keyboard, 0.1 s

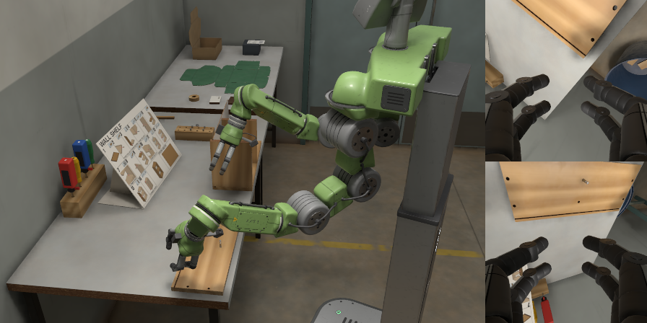R -101 846 1430, -41 85 -32, 0 -35 -94, 40, tips 18 -28 146, 18 28 147, -18 28 147, -18 -28 147. L -202 921 1080, -41 83 38, 26 51 -82, 40, tips 18 28 147, 18 -28 147, -18 -28 146, -18 28 147. Base. Camera 1087, -1 50 87, 100 2 0

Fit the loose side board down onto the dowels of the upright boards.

R> d1 f7 w3 k1 e2 L> d8 f13 s1 i2 q1 l1
